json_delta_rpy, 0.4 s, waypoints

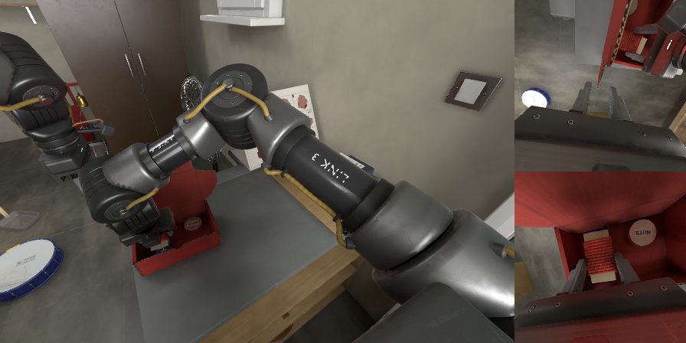R 551 55 930, 40 0 -92, -1 -100 0, 51. L 630 151 1074, 0 -3 -100, -100 1 0, 32. Base. Camera 129 -37 1418, 70 -35 -62, -44 -90 0

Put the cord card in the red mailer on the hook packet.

{"right": {"position": {"x": 0.0, "y": -1.6, "z": -24.7}, "rotation": {"roll": 0.1, "pitch": -0.1, "yaw": 0.0}, "grip": 0.38}, "left": {"position": {"x": -0.7, "y": -0.6, "z": 0.5}}}
